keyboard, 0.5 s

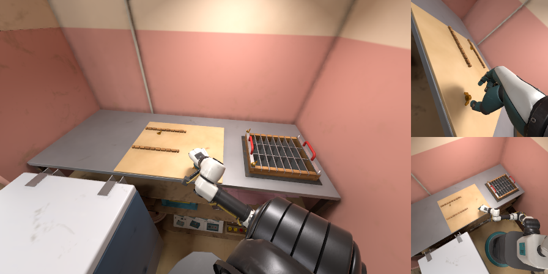R -38 562 478, -3 92 40, -52 -35 78, 27, tips 15 18 125, 15 76 126, 6 44 74, -10 40 66, -21 39 60. Base. Head -45 38. Camera 630, 1 64 77, 100 -2 0

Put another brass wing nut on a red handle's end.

> a1 f1 s4 i7 q13 l13 x1
